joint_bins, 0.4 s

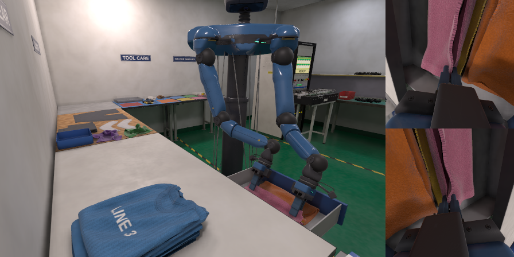R joints -50 15 66 -30 -89 16, 425 26 713, 30 -41 -86, 52 -69 51, 8. L joints 4 17 62 28 -64 -156, 595 152 713, 30 -41 -86, -52 69 -51, 8. Torso joints 672. Base. Camera 1280 -218 1278, -95 -6 -29, -6 100 -1

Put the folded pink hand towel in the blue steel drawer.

128 129 124 127 130 130 18 129 128 125 130 131 125 17 128 128 128 128
